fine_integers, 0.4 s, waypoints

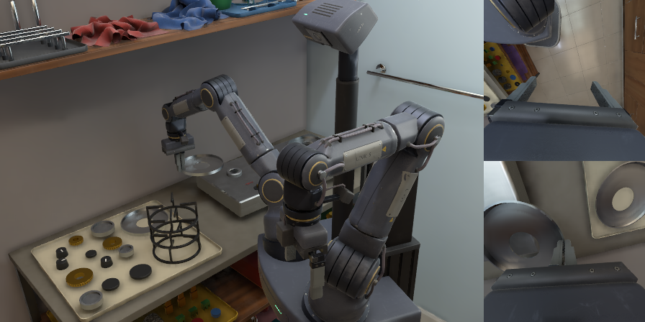R 276 -675 944, 0 0 -100, 98 20 0, 3. L 218 306 1169, 0 0 -100, 0 100 0, 110. Base. Camera 531 1015 1781, -25 -86 -44, -95 30 -5
27644,-67521,94364,19855,24338,85,277,21812,30554,116863,-1,-31400,-6,11000,0,0,0

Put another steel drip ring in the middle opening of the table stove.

13545,-72725,95176,23262,21168,-50,0,21793,30544,116867,0,-31412,-14,11000,6,4,1
